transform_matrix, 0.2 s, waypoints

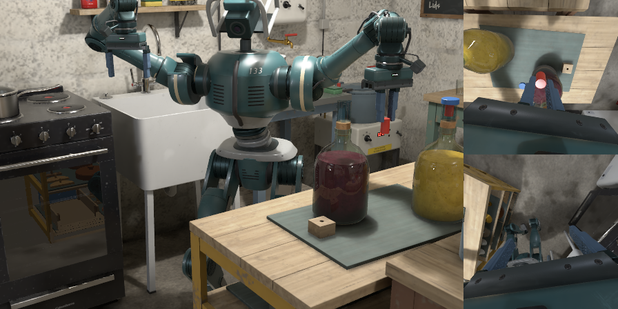R 351 -273 377, 0 1 -100, 0 -100 -1, 110. L 458 488 311, 0 0 -100, 62 -78 0, 21. Base. Camera 1842 542 628, -91 -30 -29, -31 95 -2
right matrix: 1.000 -0.002 -0.002 0.351 -0.002 -1.000 0.008 -0.273 -0.002 -0.008 -1.000 0.377; gripper: 0.110
left matrix: 0.782 0.623 -0.001 0.458 0.623 -0.782 0.000 0.488 -0.001 0.000 -1.000 0.311; gripper: 0.021
base: 0.000 0.000 0.000

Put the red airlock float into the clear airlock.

right matrix: 1.000 -0.005 0.004 0.350 -0.005 -1.000 0.011 -0.273 0.004 -0.011 -1.000 0.376
left matrix: 0.714 0.700 -0.004 0.426 0.700 -0.714 -0.001 0.425 -0.004 -0.002 -1.000 0.381; gripper: 0.018
